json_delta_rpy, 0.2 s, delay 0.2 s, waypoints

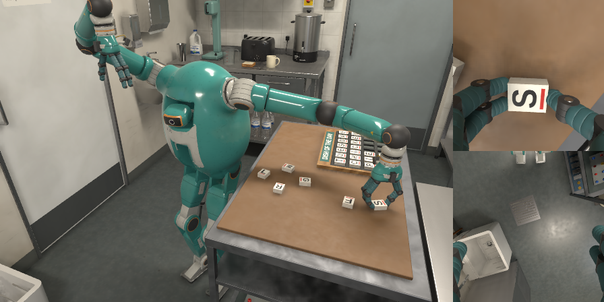R 370 -40 387, 0 0 -100, 0 100 0, 126, tips 0 -75 146, 12 74 147, -12 74 147. L 19 798 33, 2 0 -100, -63 77 -1, 35, tips 0 26 144, 12 -27 146, -12 -27 146. Base. Camera 979 947 679, -68 -56 -47, -62 78 -2

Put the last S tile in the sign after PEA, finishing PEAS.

{"right": {"position": {"x": -0.3, "y": 0.4, "z": -0.3}, "rotation": {"roll": -0.1, "pitch": 0.0, "yaw": 0.0}}, "left": {"position": {"x": -0.9, "y": -0.2, "z": 10.3}, "rotation": {"roll": 0.0, "pitch": -0.1, "yaw": 0.4}, "grip": 0.16, "thumb": {"thumb_x": 0.0, "thumb_y": -14.4, "thumb_z": -4.2}, "index": {"index_x": 0.0, "index_y": 12.1, "index_z": -3.0}, "middle": {"middle_x": 0.0, "middle_y": 12.2, "middle_z": -3.0}}, "base": {"forward": 0.0, "left": -1.0, "turn_left": 0.0}}
